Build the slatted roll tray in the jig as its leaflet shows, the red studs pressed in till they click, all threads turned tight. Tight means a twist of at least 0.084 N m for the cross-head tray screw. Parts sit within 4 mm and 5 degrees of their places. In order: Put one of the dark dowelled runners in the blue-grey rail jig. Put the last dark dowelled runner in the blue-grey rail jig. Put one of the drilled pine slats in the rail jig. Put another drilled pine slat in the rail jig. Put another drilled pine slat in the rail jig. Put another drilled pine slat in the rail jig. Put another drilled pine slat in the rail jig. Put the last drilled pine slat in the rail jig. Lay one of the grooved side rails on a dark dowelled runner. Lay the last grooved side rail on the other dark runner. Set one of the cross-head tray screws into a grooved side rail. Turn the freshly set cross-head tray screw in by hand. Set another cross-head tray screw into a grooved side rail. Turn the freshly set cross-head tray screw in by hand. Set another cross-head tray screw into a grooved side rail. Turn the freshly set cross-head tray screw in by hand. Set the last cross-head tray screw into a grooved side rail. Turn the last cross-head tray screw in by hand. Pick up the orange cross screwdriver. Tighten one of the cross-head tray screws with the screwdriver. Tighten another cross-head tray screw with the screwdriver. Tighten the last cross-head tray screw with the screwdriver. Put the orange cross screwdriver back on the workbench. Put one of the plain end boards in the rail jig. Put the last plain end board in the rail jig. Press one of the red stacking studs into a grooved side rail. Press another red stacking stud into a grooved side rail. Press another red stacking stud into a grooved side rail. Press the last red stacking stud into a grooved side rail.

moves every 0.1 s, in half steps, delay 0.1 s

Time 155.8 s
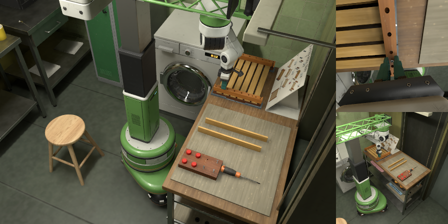C547 R584844623500600500472500404015e554728675

R499500498500392500500e400564485
R500500500500392500500e402566477
R500500500500392500500
R500500500500392500500e415570462
R500500500500392500500
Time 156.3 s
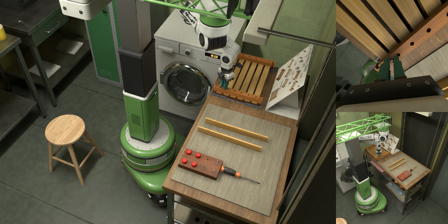C547 R584844623500600500564500423015e531743671

R500500500500392500500e428572450
R500500500500392500500
R499500498500392500500e442574437
R500500500501392502500
R500500500501392502500e469554451
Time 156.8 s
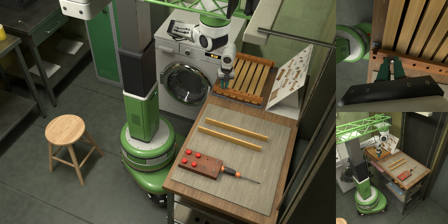C547 R584844623500600499599500512015e512762657

R500500500500392500500e490518483
R500500500500392500500e502496503
R500498500500392500500e503494505
R500498500500390500500e501498502
R499500498500390500500e499502498
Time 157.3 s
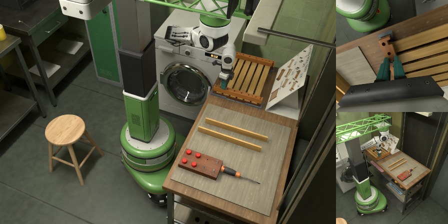C547 R584844623500600500544500590015e508768652

R500500500500392500500e498504497
R500500500500392500500e498504497
R500500500498392501500e500502500
R500500500498390501500e500502500
R500500500500390500500e499502498
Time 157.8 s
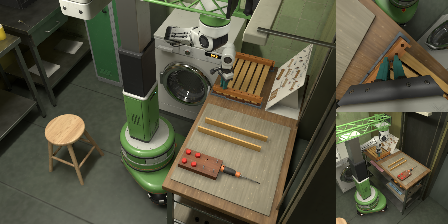C547 R584844623500600500449500586015e508768651

R500498500500392500500e498502497
R499498498500392500500e498502497
R500500500500390500500e498502497
R500500500500390500500e499502498
R500500500500392500500e504494507
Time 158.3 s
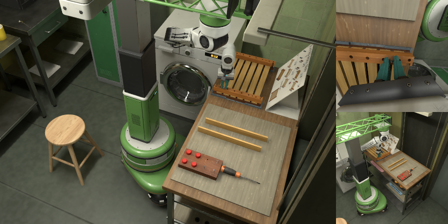C547 R584844623500600500400500504015e507769650

R500500500500400500500e498504497
R500500500500436500500
R500500500500474500500
hold
R500498500500500500492
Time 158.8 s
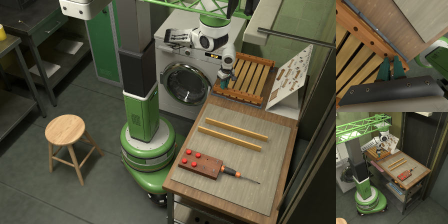C547 R584844623500600500415500447015e507771649

hold
hold
hold
hold
hold
R500500500500544500497
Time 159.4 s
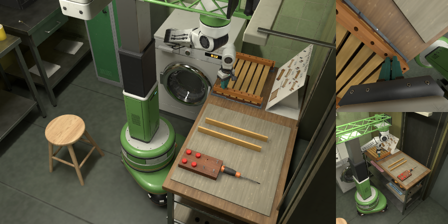C547 R584844623500600500415500448008e507771649

R500502500500590500500e540436564
R499502498500608500500
R499502498500608500500
R499502498500608500500
R499502498500610500500
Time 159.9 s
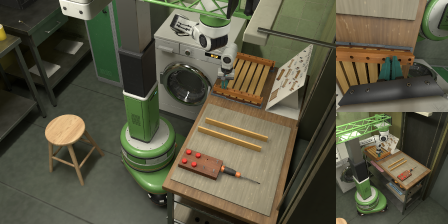C547 R584844623500600500403500525007e516757662

R499502498500610500500
R499502498501608502500
R497502499501608502500
R497502499500608500500e578446521
R497502499500608500500e548468511
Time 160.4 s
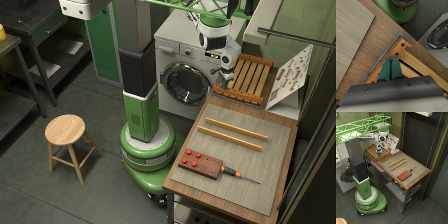C547 R584844623501600500469500595007e536739673

R497500499501608502500e519488505
R498500501501610502500e510496501
R498500501500610500500e500498500
R500500500500608500500e498500501
R500500500502608499500e507498500
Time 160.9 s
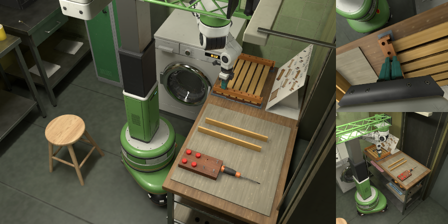C547 R584844623500600499563500578007e543734675

R500500500502608499500e504500500
R501502502502610499500e500502500
R501502502500610500500e503500501
R501500502500608500500e507496500
R501502502502608499500e497504499
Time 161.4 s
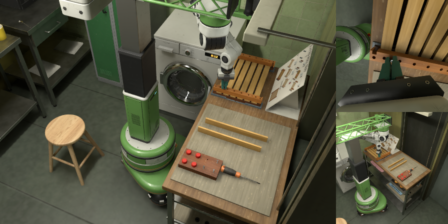C547 R584844623500600499599500490007e544734675

R501502502502610499500e499506498
R501502502502610499500e501500502
R503502501500608500500e507496503
R502502499499608498500e500500500
R502502499499608498500e503498501
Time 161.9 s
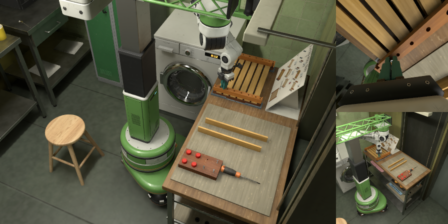C547 R584844623499600500546500411007e545733675

R502502499499608498500e535478505
R502502499500602500508e570464505
R502502499500566500500
hold
R502500499499504498500
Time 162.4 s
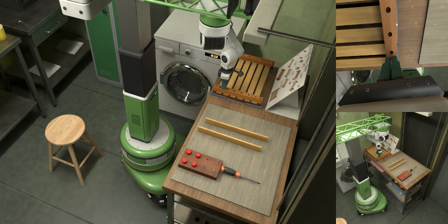C547 R584844624500600500470500405007e555728675

hold
hold
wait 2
R499500498500456500500
R499500498500412500500e414548495
R500500500500392500500
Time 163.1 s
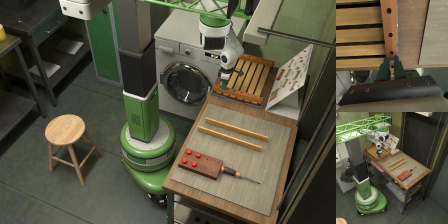C547 R584844623500600500480500402015e553729675

R500500500500390500500e403566478
R500500500500392500500e408568471
R500500500500392500500e411570464
R500500500500392500500
R500500500500392500500e427572451
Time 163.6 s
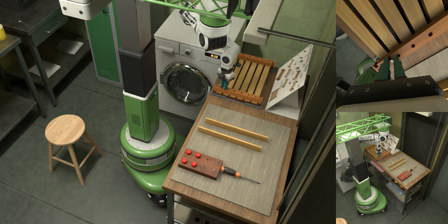C547 R584844623500600499571499430015e527746669

R500500500500392500500
R500500500501392502500e438574442
R500500500501392502500
R500500500500392500500e461556446
R500500500500392500500e484524477
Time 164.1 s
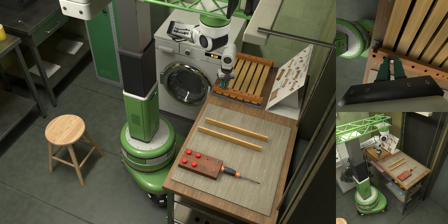C547 R584844623500600500598500522015e510765655

R500500500500392500500e500504496
R500500500501392502500e504500502
R500500500500390500500e502500499
R500500500500390500500e499502498
R498500501500392500500e499502498
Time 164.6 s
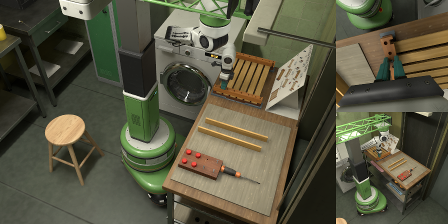C547 R584844623500600500535500594015e508768652

R500500500500392500500e499502498
R500498500500392500500e499502498
R499498498500392500500e498502497
R499500498498390501500e498504497
R500500500498390501500e499502498
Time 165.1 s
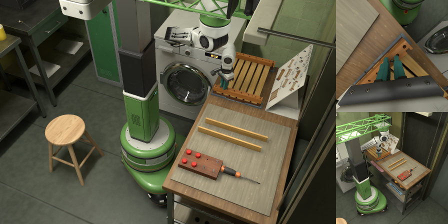C547 R584844623500600500441500581015e508769651

R500500500500392500500e499502498
R500500500500392500500e498502497
R500500500500390500500e501498502
R500500500500390500500e504494507
R500500500500398500500e501498502
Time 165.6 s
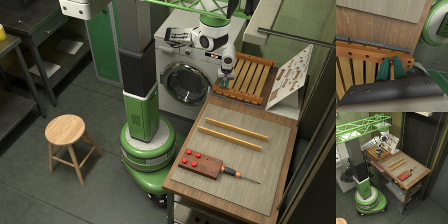C547 R584844623500600500400500494015e507769650

R500498500500436500500
R500498500500476500500
hold
R500500500500500500491
hold
hold
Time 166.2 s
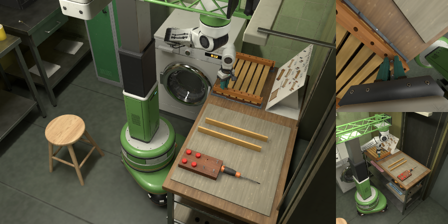C547 R584844623500600500415500448015e507770650

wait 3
R500500500500500500497
hold
hold
R500500500500544500500e521466536
R500500500502588499500
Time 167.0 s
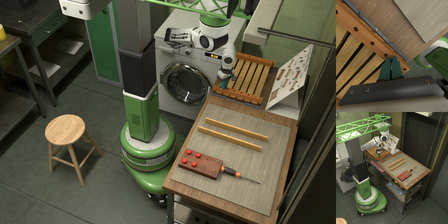C547 R584844623500600500415500448008e507770650

R500500500500608500500
R500500500500610500500
R500500500500610500500
R499500498500608500500
R499500498500608500500
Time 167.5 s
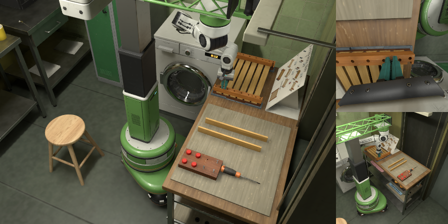C547 R584844623500600500406500535008e521752666

R499500498500608500500e587432537
R500500500500608500500
R500500500500608500500e569454518
R500500500500608500500e535478507
R500500500500608500500e507498500
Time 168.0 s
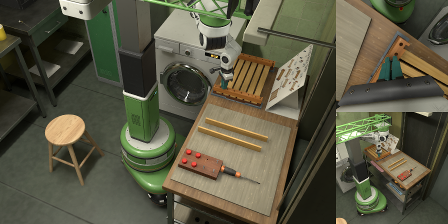C547 R584844623500600500478500598008e541735674

R500500500502608499500e499504498
R500500500502608499500e502502499
R500500500500608500500e505496501
R500500500500608500500e497502499
R500500500500610500500e496502500
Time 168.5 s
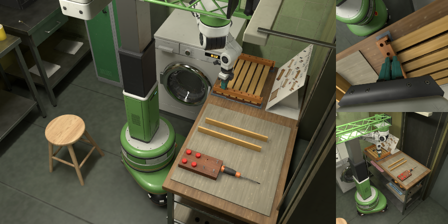C547 R584844623500600500570500572008e543734674

R500500500500610500500e504500500
R500500500500610500500e507498500
R500500500502608499500e500502500
R500500500501608497500e500498500
R500500500500608500500e505496501
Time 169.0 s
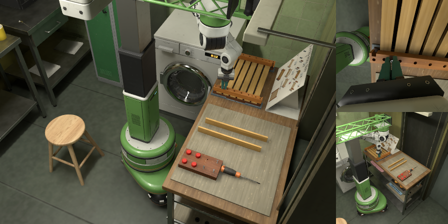C547 R584844623500600500598500480008e544735675

R500500500500610500500e504498500
R500500500500610500500e500500500
R500500500500608500500e503498501
R500500500500608500500e515490502
R502500499500608500500e557468506
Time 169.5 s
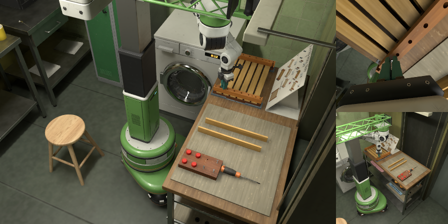C547 R584844623500600500537500407008e545734675

R502500499500602500507
R502500499500566500500e562466503
hold
hold
hold
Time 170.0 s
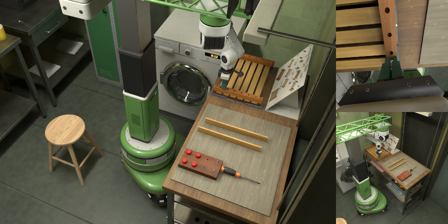C547 R584845623500600500469500405008e558727675

R500500500500500500500
hold
hold
R499498498500456500500
R499498498500412500500e412548496
R498500501500392500500
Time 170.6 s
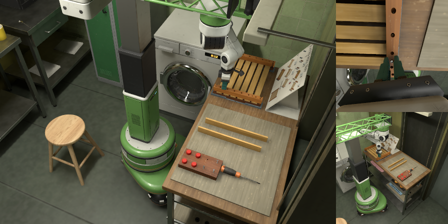C547 R584844623500600500490500401015e555728675

R498500501500390500500e398564481
R500500500500392500500
R500500500500392500500e410570465
R500500500500392500500
R500500500502392499500e419572453
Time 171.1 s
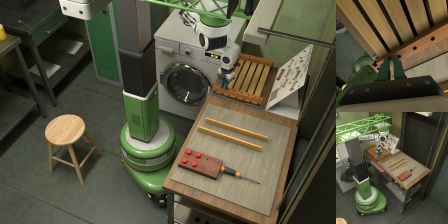C547 R584844623500600499578500438015e529745670

R500500500502392499500
R500500500500392500500e437574440
R500500500500392500500
R500500500500392500500e462556448
R500500500500392500500e481530472
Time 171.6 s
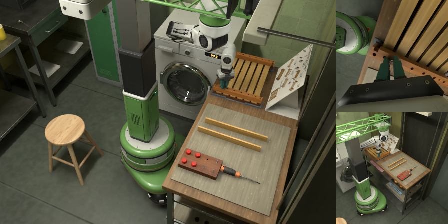C547 R584844623500600500595500532015e511764656

R500500500501392502500e495512491
R500500500500392500500e501504497
R500500500500392500500e499502498
R498500501500392500500e499502498
R500500500500390500500e499502498
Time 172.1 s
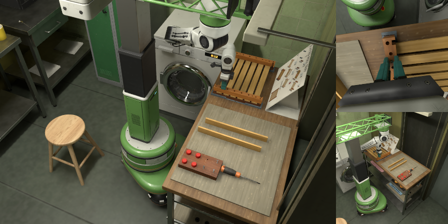C547 R584845623500600500526500597015e508768652

R500500500498390501500e499502498
R500500500498392501500e499502498
R500500500500392500500e498502497
R499500498500390500500e498502497
R499498498500390500500e499502498
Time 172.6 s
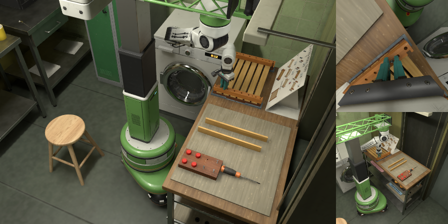C547 R584845623500600500433500574015e508769651

R500498500500392500500e503496505
R500500500500392500500e503494505
R500500500500392500500e501498502
R500500500500390500500e499502498
R500500500500398500500e498500501
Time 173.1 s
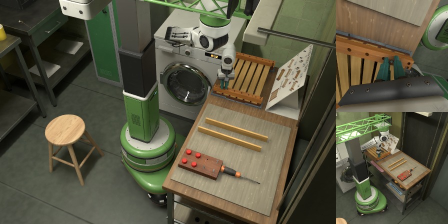C547 R584845623500600500401500484015e508768651

R500500500500436500500e500496504
R500500500500476500500
hold
R500498500500500500492
hold
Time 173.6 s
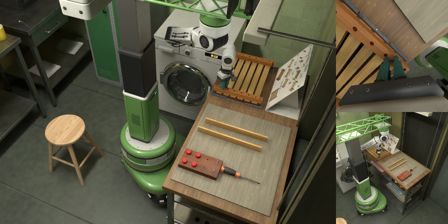C547 R584845623500600500415500448015e508768651

hold
hold
hold
hold
R500500500500500500497
hold
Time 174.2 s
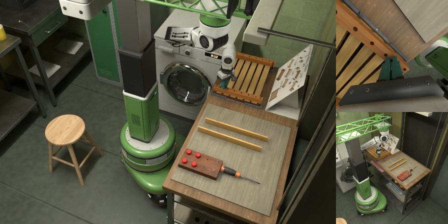C547 R584844623500600500415500448008e508768651

hold
R499500498500544500500
R499502498500588500500
R500502500500608500500
R500502500500610500500
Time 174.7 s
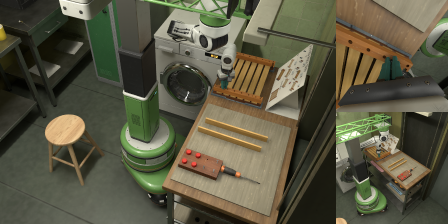C547 R584844623500600500401500486007e512763657

R499502498500610500500
R499502498500608500500e579428551
R499502498500608500500
R499502498501608502500
R499502498501610502500e585444526
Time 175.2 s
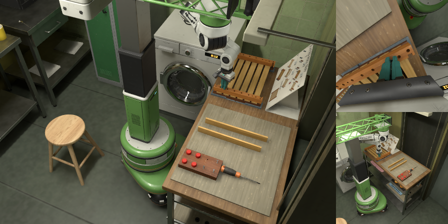C547 R584844623501600500434500575007e530744671

R497502499500610500500e555462514
R497502499500608500500e525482506
R497500499500608500500e513492502
R497500499501608502500e500502500
R497500499501608502500e499506498
